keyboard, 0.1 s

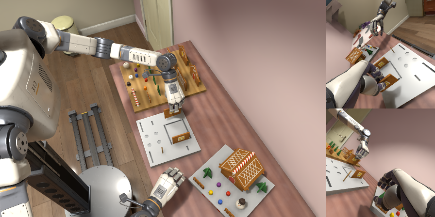R -33 959 361, 38 74 56, 43 -67 61, 30, tips 15 24 124, 21 69 126, 4 69 125, -12 70 122, -27 72 109. L -27 951 688, -1 100 0, -28 -1 96, 1, tips 15 -39 124, 21 -56 125, 5 -55 124, -10 -40 66, -22 -39 59. Base. Camera 1070, -6 81 59, 100 7 0

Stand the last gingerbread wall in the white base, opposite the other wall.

L> d1 f7 s1 x1
